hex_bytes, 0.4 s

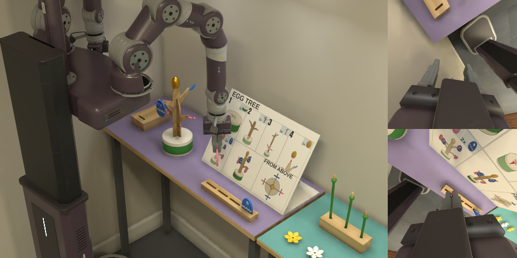R 76 1203 1739, 1 100 1, 100 -1 1, 5. L -364 1039 2025, 0 100 1, -2 1 -100, 61. Base. Camera 2130, 0 54 84, 100 0 0

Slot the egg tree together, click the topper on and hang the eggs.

C7168A6C27F57EADFEFFF7F77FB80180080080059A800800800
